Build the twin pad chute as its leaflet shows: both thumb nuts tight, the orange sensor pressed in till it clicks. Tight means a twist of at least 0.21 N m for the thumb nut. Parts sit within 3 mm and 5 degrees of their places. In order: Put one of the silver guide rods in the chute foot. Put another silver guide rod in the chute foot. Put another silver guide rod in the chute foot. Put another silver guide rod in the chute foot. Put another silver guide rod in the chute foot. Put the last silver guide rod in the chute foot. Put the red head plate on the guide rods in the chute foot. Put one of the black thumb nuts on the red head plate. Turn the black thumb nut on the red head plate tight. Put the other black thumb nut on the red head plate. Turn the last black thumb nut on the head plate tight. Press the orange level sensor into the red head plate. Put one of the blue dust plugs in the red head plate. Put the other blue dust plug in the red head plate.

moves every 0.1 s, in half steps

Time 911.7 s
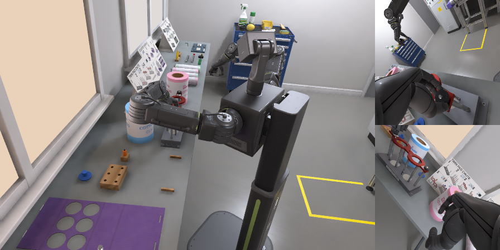C533 R554672664500600500400500494020t514516591i514561591m505536562r491533556l482533550e628619615 L488685561500600500436500424022t514481605i520446605m505448604r491464547l482465543e462629473

Lt501500500i500498500r500501500
Lt501500499i500496500m500497500
Lt500499499i500496500m500497500
Lt500502499i500493500m500493500r500500501l500500501
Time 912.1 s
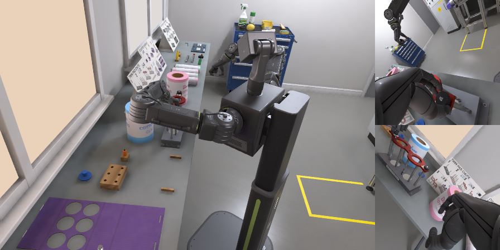C533 R554672664500600500400500494020t514516591i514561591m505536562r491533556l482533550e628619615 L488685562500600500435500424030t515486605i520442604m505446604r491465547l482465543e462629473

Lt499502500i500492501m500491501r500500503l500501503
Lt498501500i500495501m500492501r500501503l501503503
L501498497t497499500m500495501r500501505l500501503
Lt498498500e501494502
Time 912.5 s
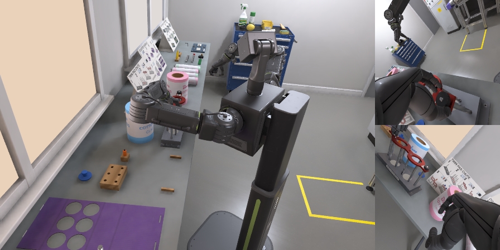C533 R554672664500600500400500494020t514516591i514561591m505536562r491533556l482533550e628619615 L488685562500600500435500424040t513488604i520435605m505437605r492466551l482467546e462629473

Lr500500504l500500501
Lt500498500m500499500r500500502l500500501
Lr500500502l500500501
Lt500498500l500500501
Ll500500501
Li500501500l501501502
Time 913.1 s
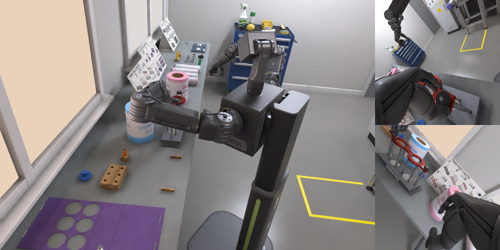C533 R554672664500600500400500494020t514516591i514561591m505536562r491533556l482533550e628619615 L488685562500600500435501424039t513487605i520436605m505435605r492466555l481467548e463628473

L501500497500490500500t500496500i500502500m500501500
L499500496500474500500t501486498i500507499m500506499r500500499l501500500
L498500494498448501500t502476494i499511497m500511497r500500497l500500498
L498498494499420503500t502473492i499512497m500511496l501500498e516420487
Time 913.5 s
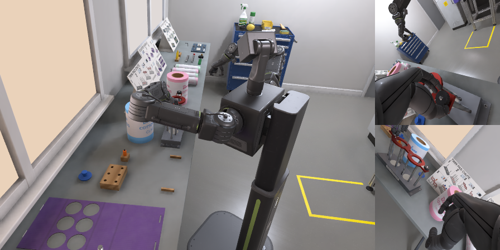C533 R554672664500600500400500494020t514516591i514561591m505536562r491533556l482533550e628619615 L487685562500600500446500416029t512483604i520442604m505441604r492466554l482467549e463626471

L500496493500402500500t501501500i500496501m500497501r500500501l500500501
L506496494502398499500i501493502r500500502e523422506
L504496495503406498500t504506501i500493501m500492503e515458509
L502496496504422499500t504504501i500497500m500497501r500500501l500500501
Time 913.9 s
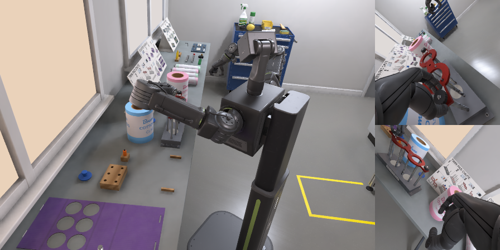C533 R554672664500600500400500494020t514516591i514561591m505536562r491533556l482533550e628619615 L488685561500600499499499400032t512483604i520438605m505438605r492466555l482467549e466612471

L497496495503444501500t501495500i500506500m500505500
L498498497503468501500t500489500i500512500m500511500
Lt500491498i500503499m500503499
Lt501481495i499506498m500506497r500500498l500500498
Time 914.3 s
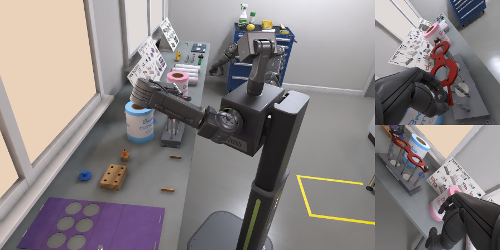C533 R554672664500600500400500494020t514516591i514561591m505536562r491533556l482533550e628619615 L487685560500600501525500403024t513480605i520444606m505444605r492466555l482467550e467612472

Lt503469487i498511495m500510494l501500498
Lt504467485i498514495m500513494r500500497
L500498500500512500500t504466485i498515495m499514494l501499498
L498498501498534501500m499514495r500500498
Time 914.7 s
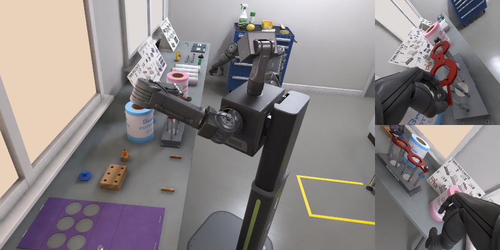C533 R554672664500600500400500494020t514516591i514561591m505536562r491533556l482533550e627619615 L487685560500600500524500403021t513478604i520444604m505444604r492466553l483467547e467612472

L499498503500554500500r500500498l500500498
L501498504500566500500r500500498l500500498
L501498504503570501500
L502498506503572501500t498467484m501510495r500500498l500500498
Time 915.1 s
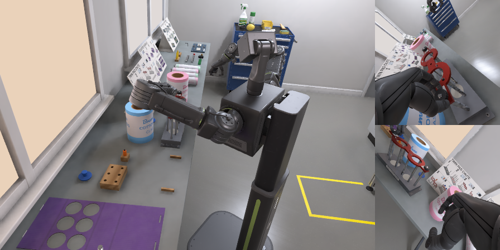C533 R554672664500600500400500494020t514516591i514561591m505536562r491533556l482533550e627619615 L487685561500600499490499401020t519478604i519444604m504447604r492466551l482466545e466613471

L504498507503572501500
L507498507502572499500t494466484m501509496r500499498l500499498
L507498507503562498500e488558515
L506498506503540498500
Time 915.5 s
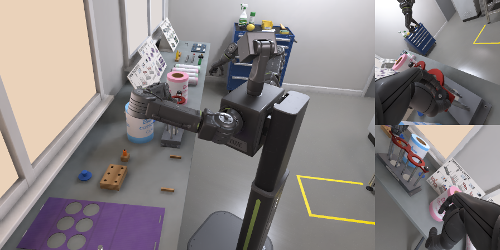C533 R553672664500600500400500494020t514516591i514561591m505536562r491533556l482533550e628619615 L487685561500600499452499412020t520479604i519445604m505447603r492466548l482466543e463623471

Lt493465484m500508496r500499499
hold
Lt492465484i499513496l500499500
hold
